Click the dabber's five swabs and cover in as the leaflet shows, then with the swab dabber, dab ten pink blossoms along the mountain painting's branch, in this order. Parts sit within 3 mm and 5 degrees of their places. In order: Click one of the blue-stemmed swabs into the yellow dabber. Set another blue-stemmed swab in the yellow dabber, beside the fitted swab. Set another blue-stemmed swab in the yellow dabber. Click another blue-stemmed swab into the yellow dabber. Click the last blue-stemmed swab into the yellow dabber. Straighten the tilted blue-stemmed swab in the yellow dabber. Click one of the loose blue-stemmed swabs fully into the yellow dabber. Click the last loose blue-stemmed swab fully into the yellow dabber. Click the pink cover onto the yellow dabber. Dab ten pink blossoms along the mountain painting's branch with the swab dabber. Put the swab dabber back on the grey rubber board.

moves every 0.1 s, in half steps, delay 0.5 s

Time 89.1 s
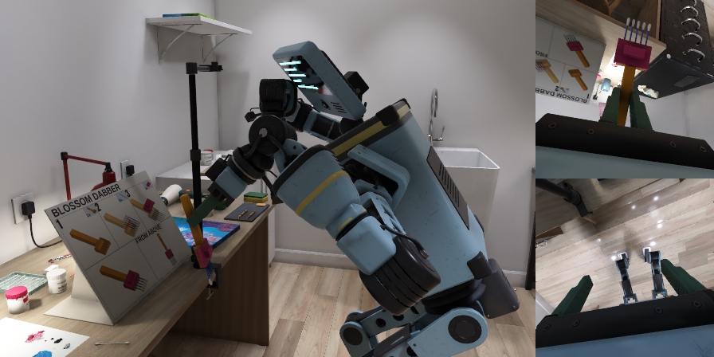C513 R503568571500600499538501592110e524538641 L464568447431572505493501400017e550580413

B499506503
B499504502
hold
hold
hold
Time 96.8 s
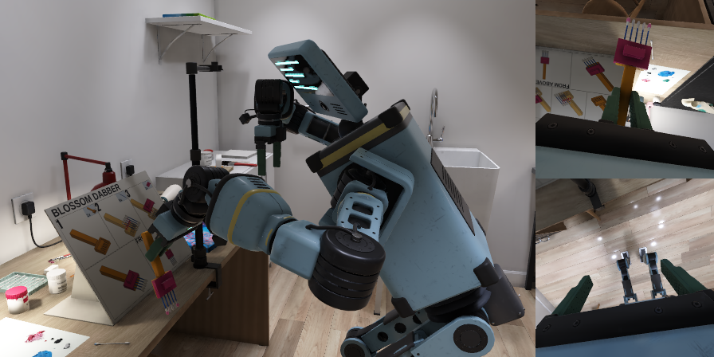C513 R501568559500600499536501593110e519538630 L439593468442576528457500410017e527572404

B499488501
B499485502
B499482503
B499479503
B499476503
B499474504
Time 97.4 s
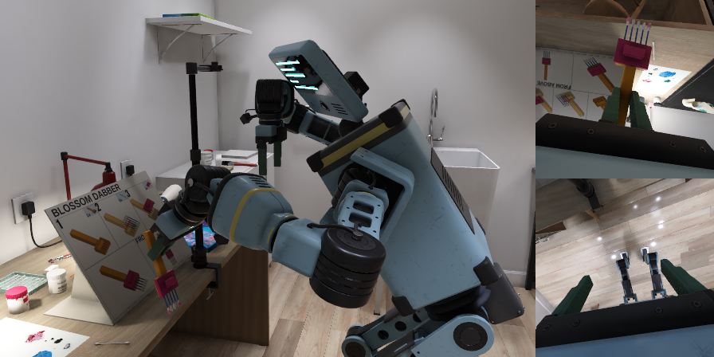C513 R502568561500600500535500594110e520538632 L440593470442576528457500410017e528572406

B498472504
B498469504
B498467504
B499466505
B499464505
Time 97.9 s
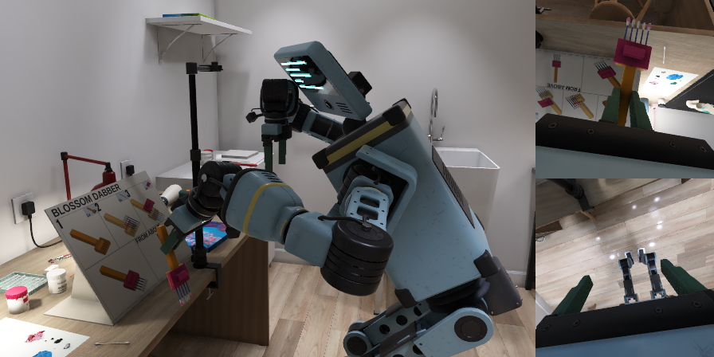C513 R506568571500600500534500594110e523538641 L445593478441576527458500409017e533572415

B498463505
B498462505
B498462505
B498462505
B498462505
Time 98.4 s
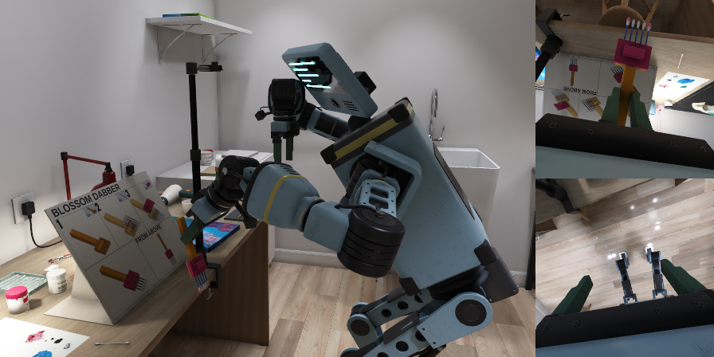C513 R512568586500600500533501595110e528538655 L453593492441576526460500408017e542572430

B498462506
B498462506
B498463505
B498464504
B499466504
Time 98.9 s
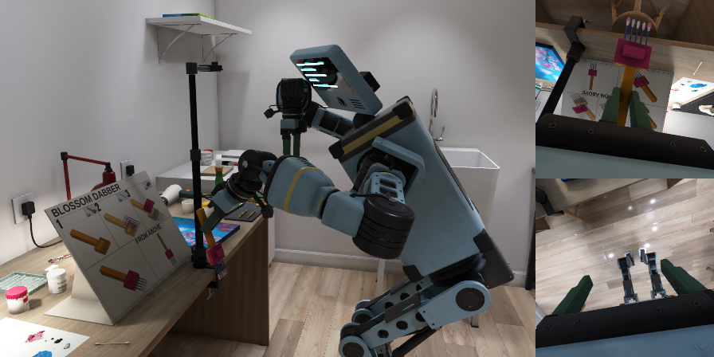C513 R520568604500600499531501595110e534538673 L463593509440576525461500408017e553572449

B499468505
B499470505
B498473504
B498475503
B499477503
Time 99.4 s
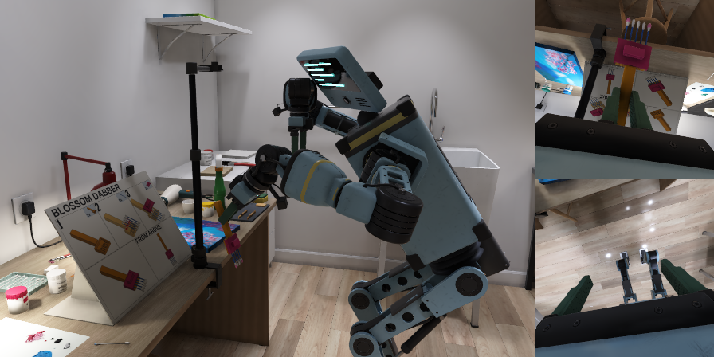C513 R527568621500600499529501596110e540538691 L471593526440576524463500407017e563572467

B499480503
B499484502
B499487502
B500489501
B500493501
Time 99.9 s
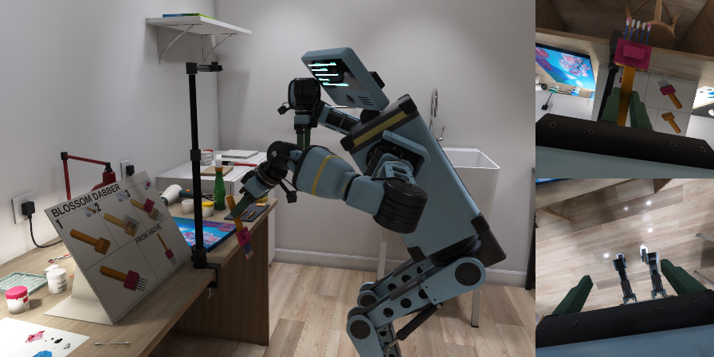C513 R532568634500600499527501596110e544538705 L478593538439576523465500406017e570572481

B500496500
hold
hold
hold
hold
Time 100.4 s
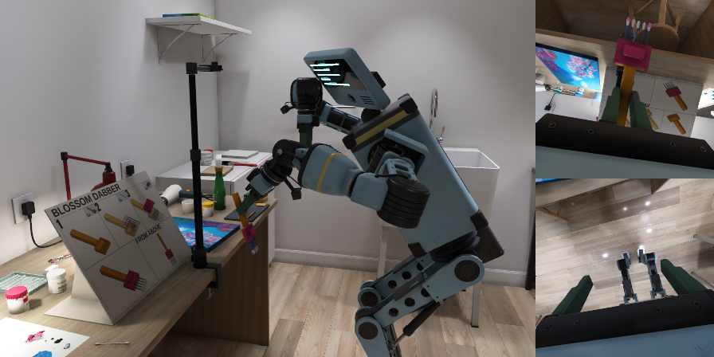C513 R534568641500600499527501596110e546538713 L481593544439576522465500406017e574572489

L499496530502496502500
L494494562503492505500
L486492589503486507500
L476494604507480509500
L465498608510472514500
L453502604509466518500
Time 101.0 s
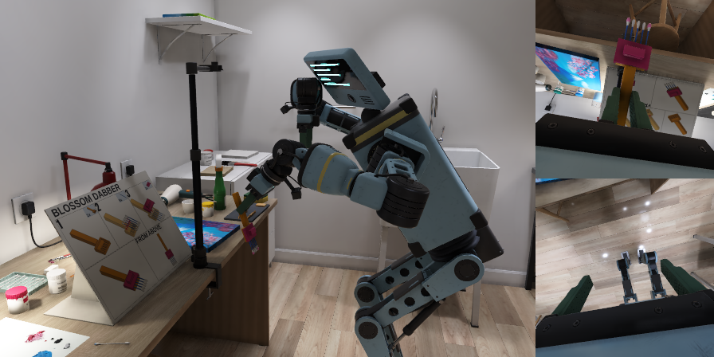C513 R534568642500600499527501596110e546538714 L481593545439576522465500406017e574572490

L443506596509462522500e370460581
L432510587510458524500
L420514573510454526500
L416524558506454525500
L430524534503468519500
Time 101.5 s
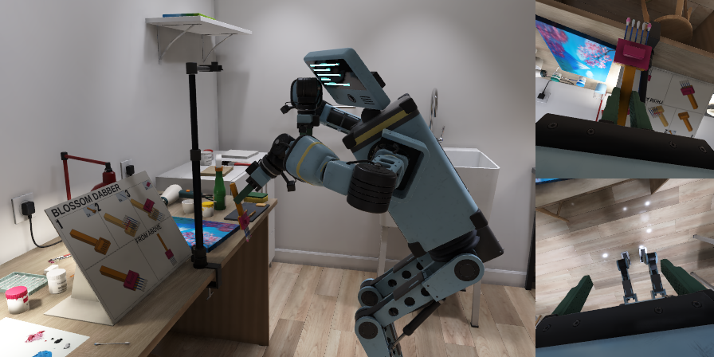C513 R534568642500600500527500596110e546538714 L475592568431570515481503402017e554564496

L449522512502482510500e466508549
L474512498501492504500
L492502497
hold
hold
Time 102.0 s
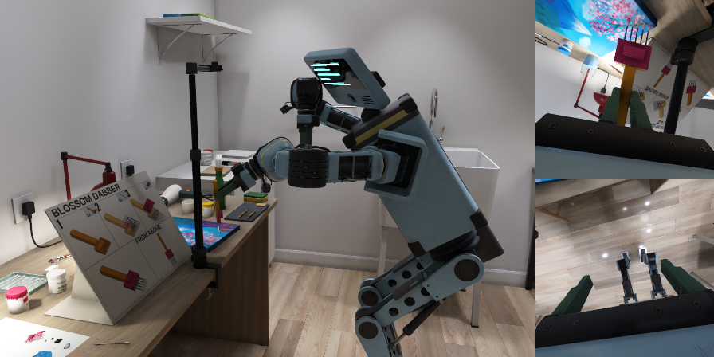C513 R534568642500600500527500596110e546538714 L456596591416553489519510402017e521559523

hold
hold
hold
L498500498
hold
hold
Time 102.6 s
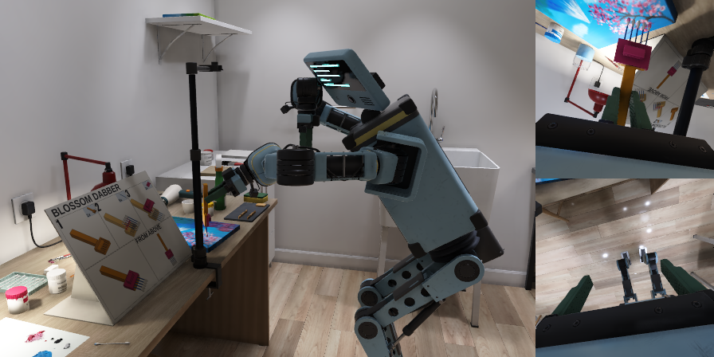C513 R534568642500600499527501596110e546538714 L449599592415550483527512404017e517560529

hold
L502508500
L502516500
L500518500
L500516500
L500516500
L500514500
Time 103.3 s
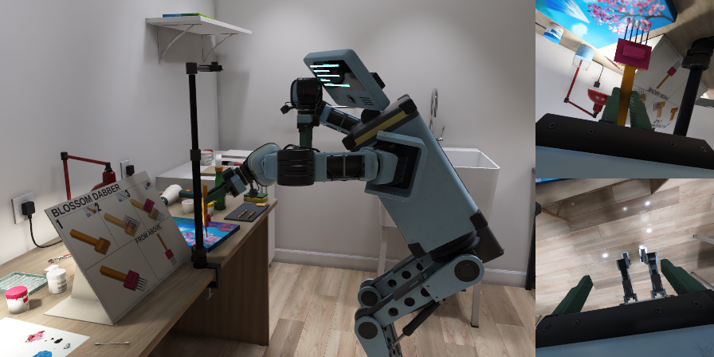C513 R534568642500600499527501596110e546538714 L449599592415550483527512404017e517560529

L500508500
hold
hold
L500494500
L498488500
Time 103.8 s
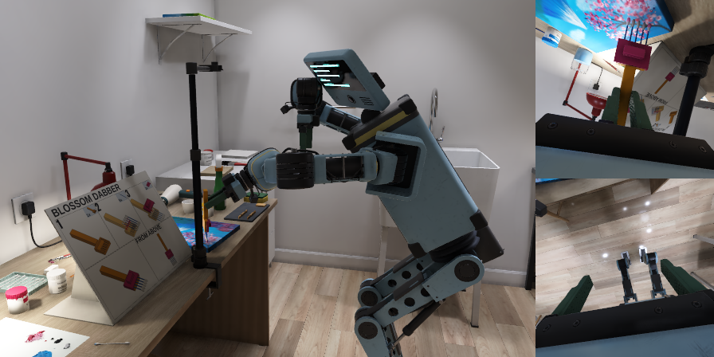C513 R534568642500600499527501596110e546538714 L449604592415550483527512404017e516562529

L484488498
L472496496
L480508497
L494514499
L500502500
L502488502
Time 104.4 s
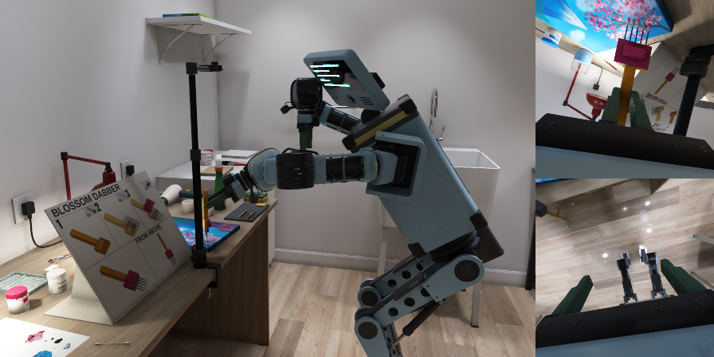C513 R534568642500600499527501596110e546538714 L448603592415550483527512404017e516562530

L506488515
L508496526
L507508519
L503514507e497496506
L500504500e500496502
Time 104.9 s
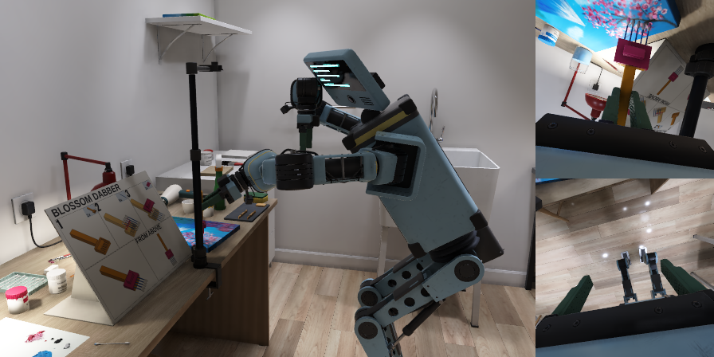C513 R534568642500600499527501596110e546538714 L445604591415550483527512404017e516562530

L496488499e500496502
L486490502e497494508
L475494504e494496513
L483508503
L496514501
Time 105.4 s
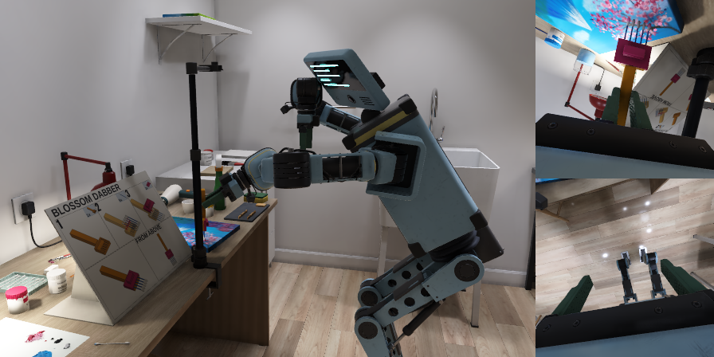C513 R534568642500600499527501596110e546538714 L446604595415550482527512404017e515562533

L500502500
L500490502
L502488514
L506496525
L505508519
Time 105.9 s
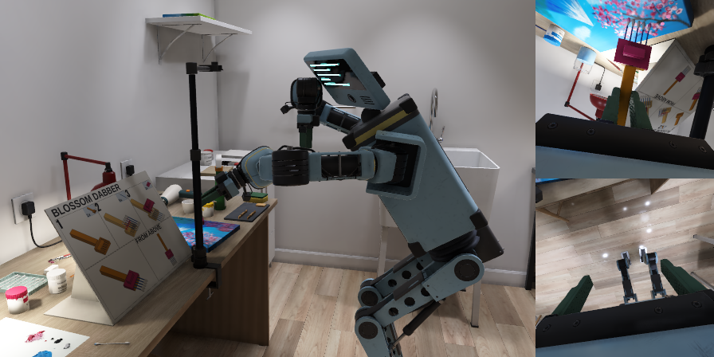C513 R534568642500600499527501596110e546538714 L443604596415550482527512405017e514562534

L501514504
L500504500
L498488500498500500500
L494484499486500498500
L488490498475500494500
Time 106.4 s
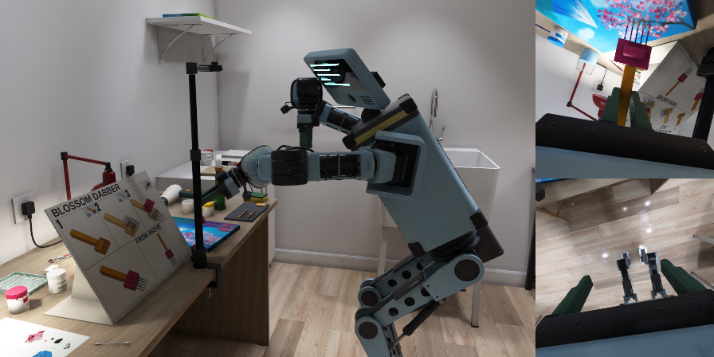C513 R534568642500600499527501596110e546538714 L443603599415550483527512404017e513561537

L486496498471498491500
L486500500473498492500
L492502499483500495500
hold
hold
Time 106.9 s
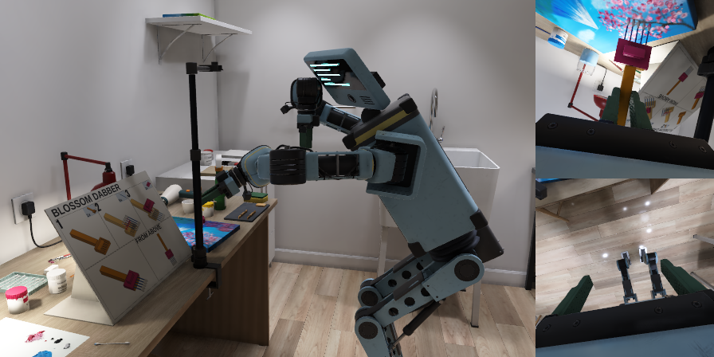C513 R534568642500600499527501596110e546538714 L443602599416550479527505404017e511560540

L500500500500500500500
L502500498
L523502481
L542504464
L531510470e513500470
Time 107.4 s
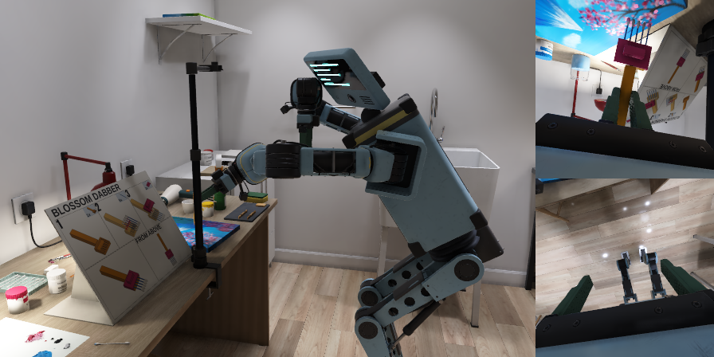C513 R534568642500600499527501596110e546538714 L440602599418550471527488404017e510559544

L510514489e503498494
L500512500
hold
L500496500
L498488500
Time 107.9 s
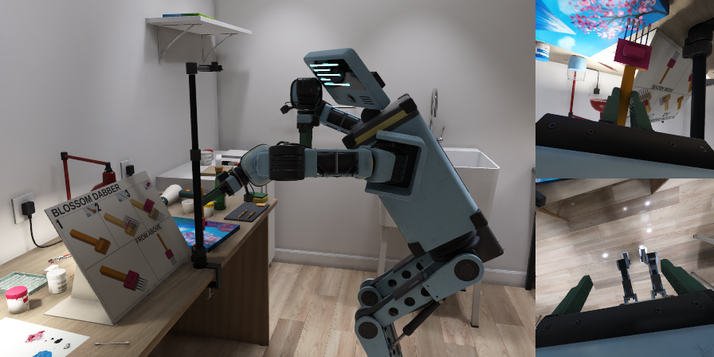C513 R534568642500600499527501596110e546538714 L446603593418549471527488404017e512559538

L486486502
L475494504
L481508505
L493516503
L500512500
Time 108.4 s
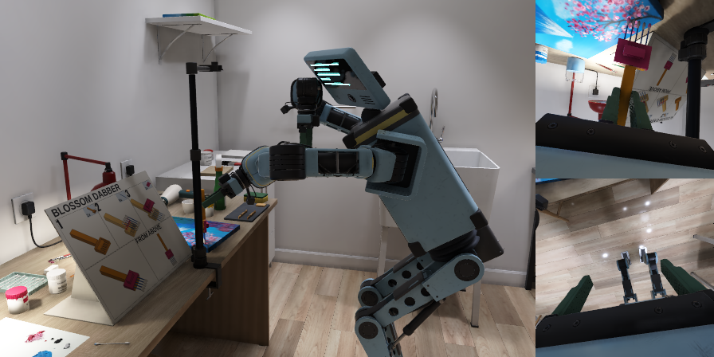C513 R534568642500600499527501596110e546538714 L446604594418550471527488404017e512559539

L500502500
L500496500
L498488502
L489486517
L481492529
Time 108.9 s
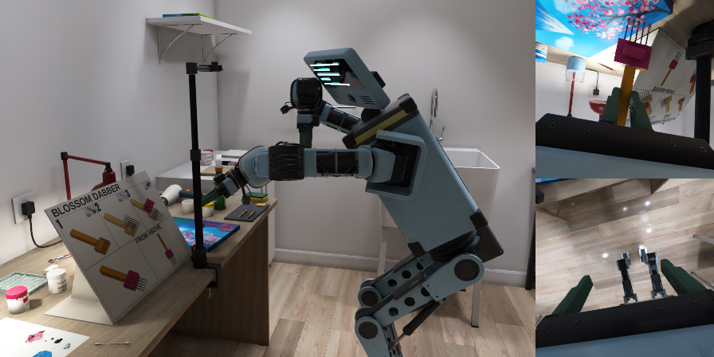C513 R534568642500600499527501596110e546538714 L443605594418549471527488404017e511559540

L486498524
L495498509
hold
hold
L500510500
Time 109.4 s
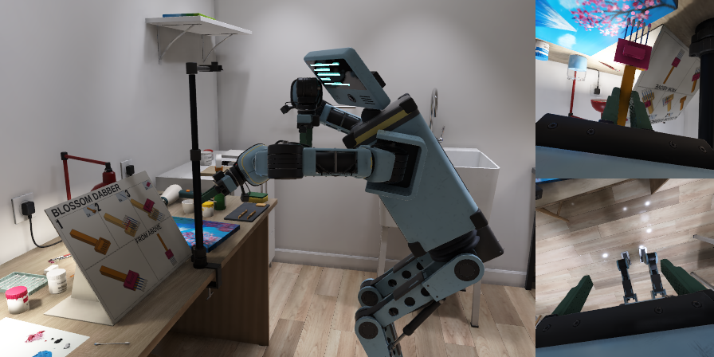C513 R534568642500600500527501596110e546538714 L441603597418550471527488404017e511559541

L500518500
L500514500
hold
L500494500
L500488502
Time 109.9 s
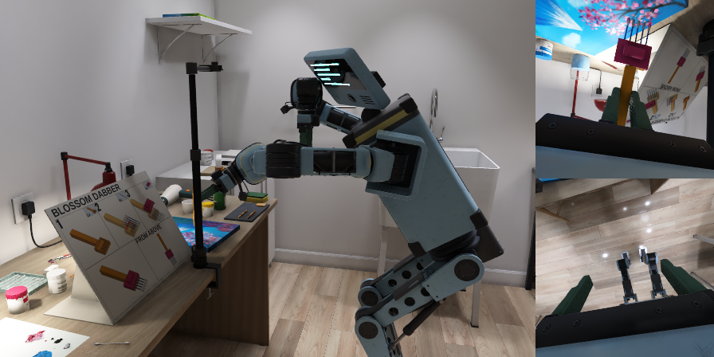C513 R534568642500600499527501596110e546538714 L440602599418550471527488404017e510559545

L504486513
L510494524
L507506517
L503516507
L500512500
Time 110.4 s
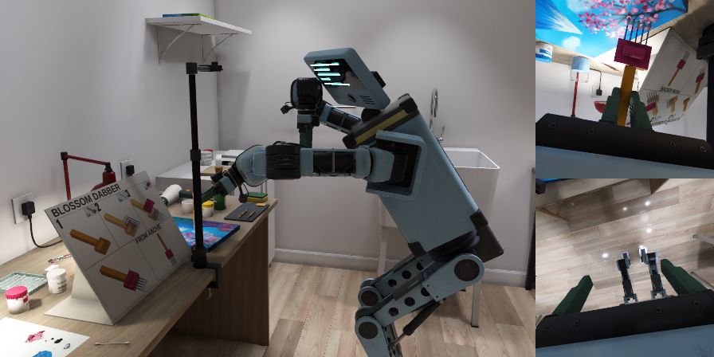C513 R534568642500600499527501596110e546538714 L440603599418550471527488404017e510559545

hold
L500494500
L498488500
L485486504e499486508
L474494508
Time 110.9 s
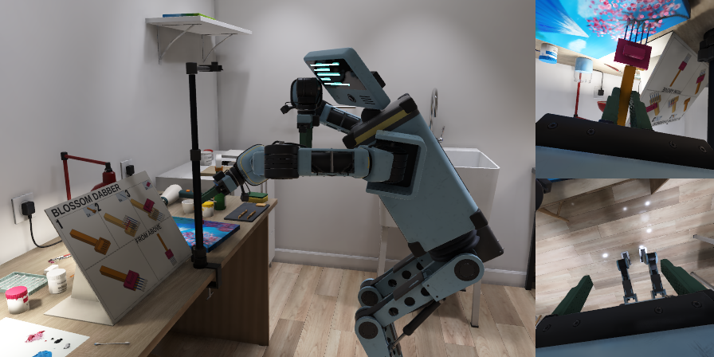C513 R534568642500600499527501596110e546538714 L441605602418550471527488405017e509560547

L483508507
L496518501
L500512500
L500502500
L500494500
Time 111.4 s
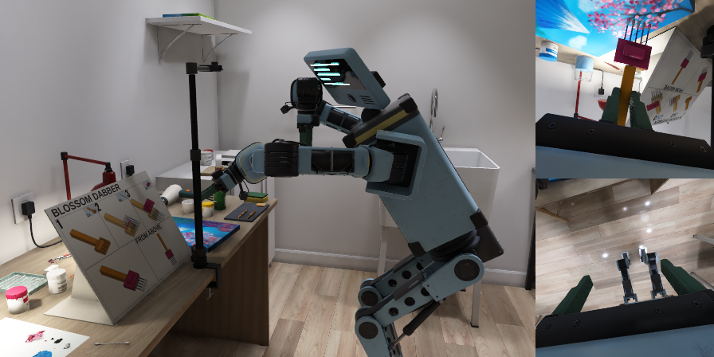C513 R534568642500600500527501596110e546538714 L439602603418550471527488404017e509559548

L500486502502500500500
L501484508514500504500
L503490517525500508500
L505498521529500509500
L505506521527500508500
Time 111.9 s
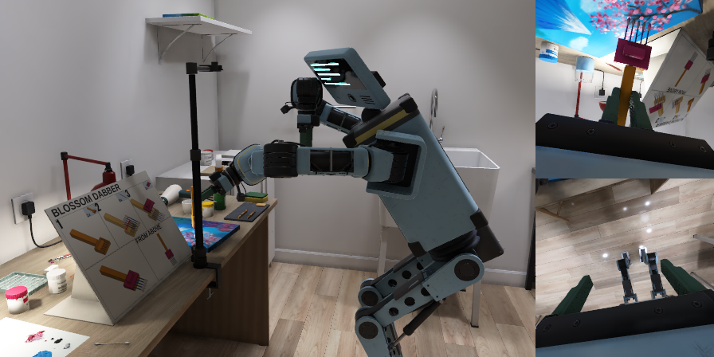C513 R534568642500600499527501596110e546538714 L438604603418550471527488404017e508560550

L502514512517500505500
L501516504
L500510500
L500504500
L500496500
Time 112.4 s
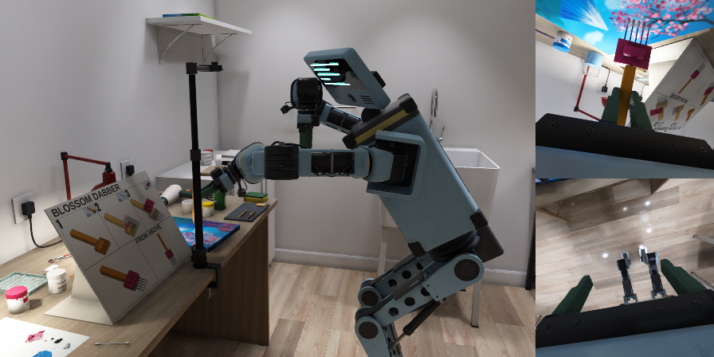C513 R534568642500600499527501596110e546538714 L438602607416550480527507404017e509561547

L498488502
L485486504
L475496506
L481508503
L494514501
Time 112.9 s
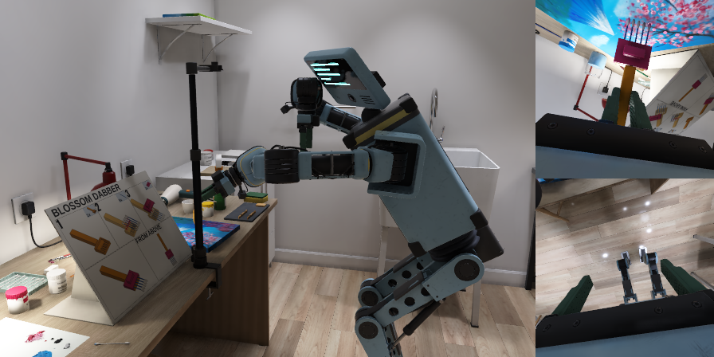C513 R534568642500600499527501596110e546538714 L439604608415549482527512405017e509563547

L500510500
hold
L500496500
L500484500500500498500
L503466509501498494500e498474510
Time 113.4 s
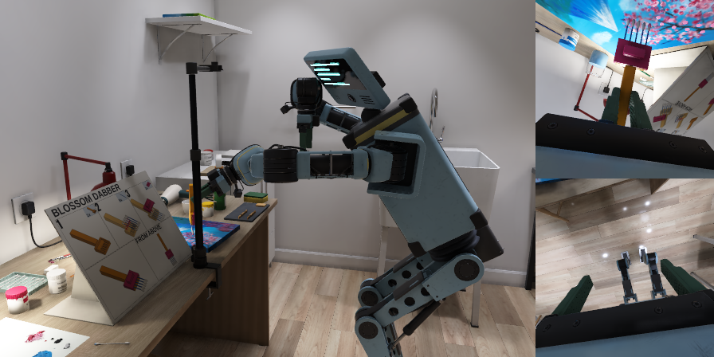C513 R534568642500600499527501596110e546538714 L435604609415550482527512405017e508563549

L509458518502494486500
L515464531501488478500
L518474537502486472500
L522484544503486470500
L525488546505484470500
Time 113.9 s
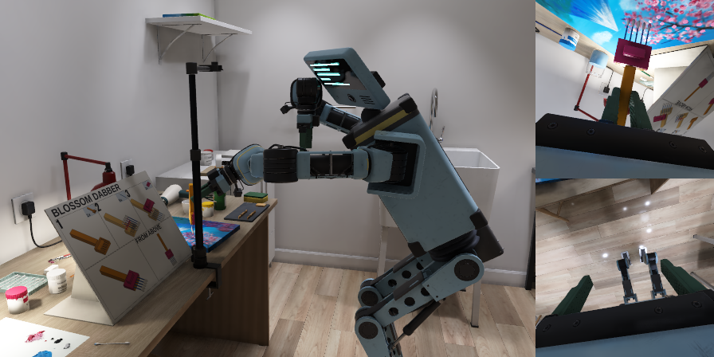C513 R534568642500600499527501596110e546538714 L435602609416551482528512405017e508563548

L529492549507484471500
L530496551507484471500
L532500556506486475500
L530502555505488479500
L519502533504492488500
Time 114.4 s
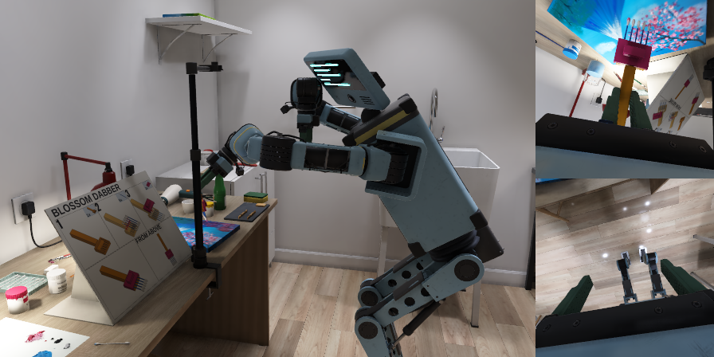C513 R534568642500600500527500596110e546538714 L440595619432569475540506409017e506556560

hold
L500500498
L500500500
L503500507500500498500
L514504528503496494500e505496523
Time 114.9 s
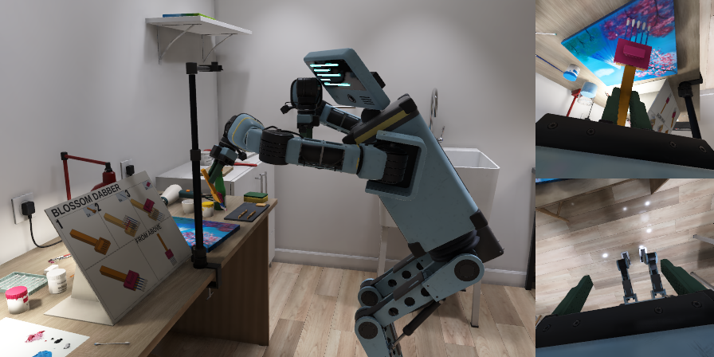C513 R534568642500600500527501596110e546538714 L448594633454584472552500415017e506555579

L526508555508492489500e506500552
L540518581515484480500e513506573
L548528596523476469500e521518588
L546536594532470464500e522524582
L542548583539466459500
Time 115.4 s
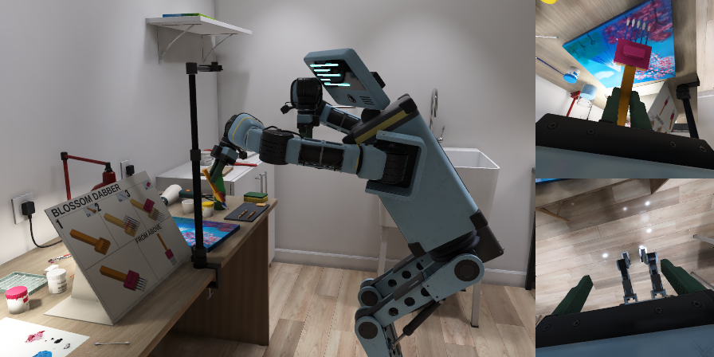C513 R534568642500600499527501596110e546538714 L449595634456585472553500415017e506555580

L534548570545464460500
L529554559548462463500
L523558550550462467500
L520564544551464470500
L518574539552466476500
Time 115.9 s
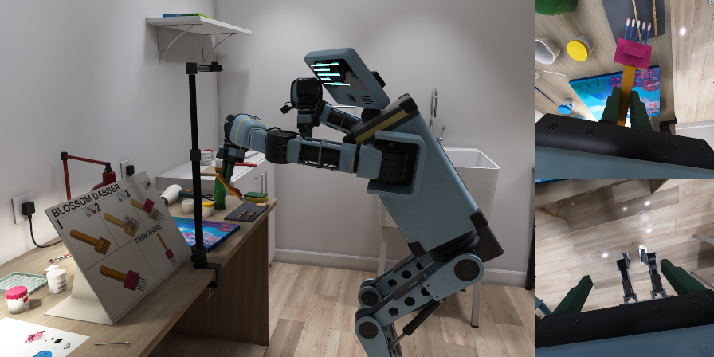C513 R534568642500600499527501596110e546538714 L461603659489599489572500431017e511560604

L515582535547470481500
L509574522530482488500e502568462
L504558511
L501538504
L500526500
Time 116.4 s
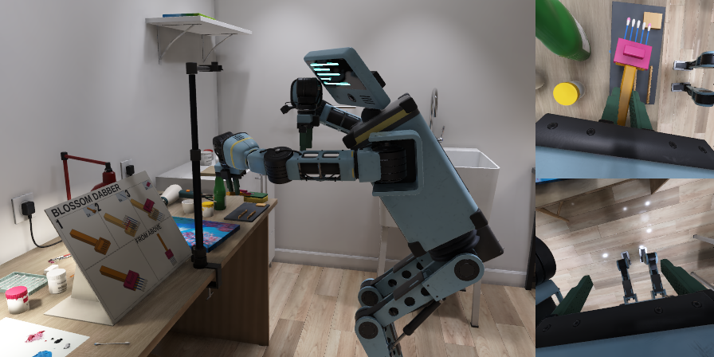C513 R534568642500600499527501596110e546538714 L467618672515594531591500457017e510573600

L500518498
L500514500
hold
L500502500
hold
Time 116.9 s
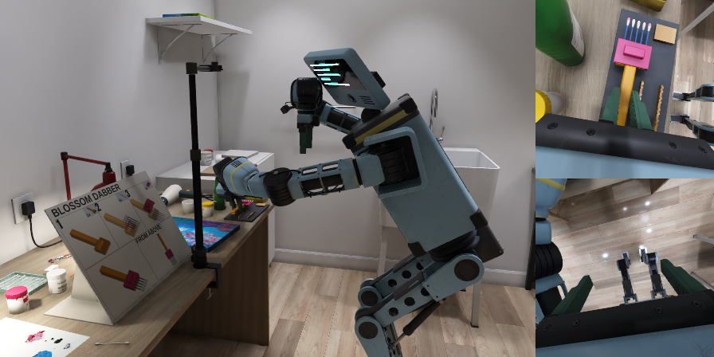C513 R534568642500600499527501596110e546538714 L469635677516586549595500468017e510589592

hold
L500502500500500500510
hold
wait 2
L499490496
L496468485
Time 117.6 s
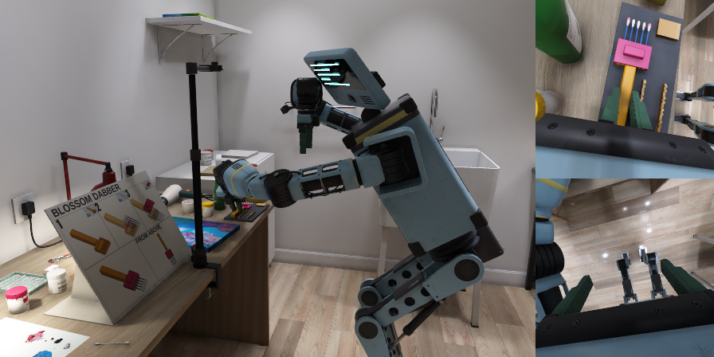C513 R534568642500600499527501596110e546538714 L469636677516586549595500468017e510590592

L494442475
L497424469
L498414471
L498410473
L500422476e489460478
L500440484
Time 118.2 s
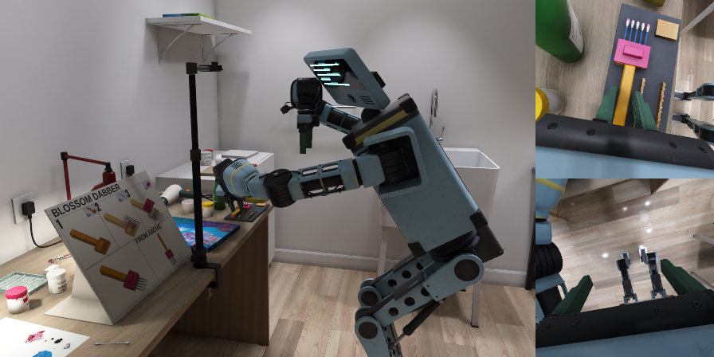C513 R534568642500600499527501596110e546538714 L468634675516586549595500468027e510589590

L502466490
L501486496
hold
hold
hold
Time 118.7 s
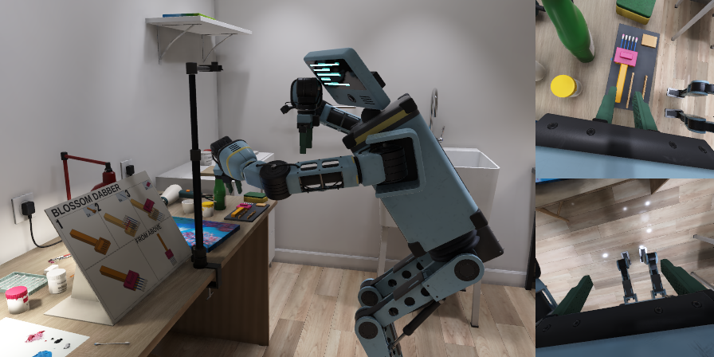C513 R534568642500600499527501596110e546538714 L468610667516586549595501468027e506579582

hold
hold
hold
hold
hold
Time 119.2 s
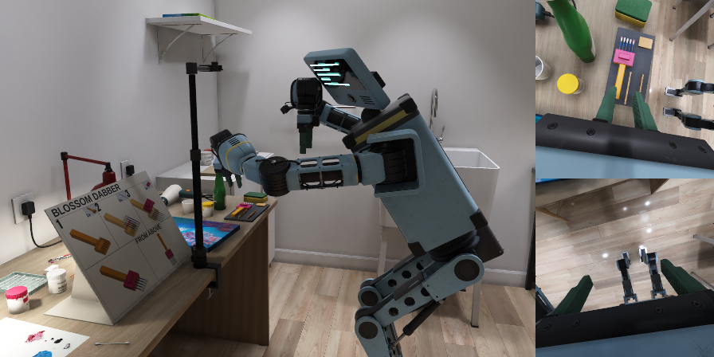C513 R534568642500600499527501596110e546538714 L468607666516586549595500468027e506578581

hold
hold
hold
hold
hold
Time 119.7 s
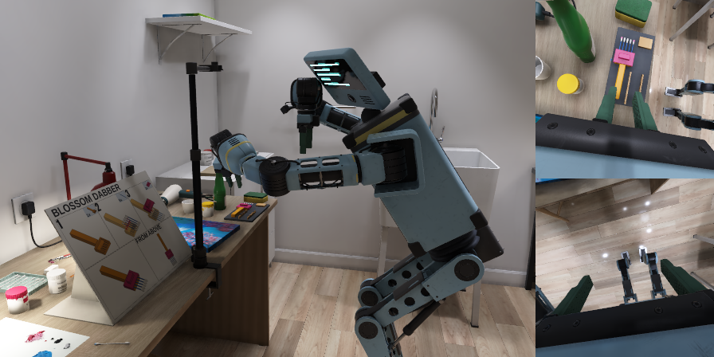C513 R534568642500600499527501596110e546538714 L468607666516586549595500468027e506578581

done
